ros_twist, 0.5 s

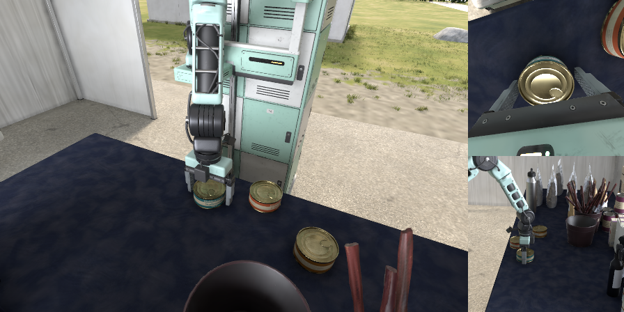R 664 143 17, 0 0 -100, 0 100 0, 108. Camera 1093 390 491, -76 -32 -57, -41 91 4

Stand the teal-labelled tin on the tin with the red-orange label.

twist: {linear: {x: -0.001, y: 0.001, z: 0.001}, angular: {x: 0.00, y: -0.01, z: 0.00}}
gripper: {position: 0.075}
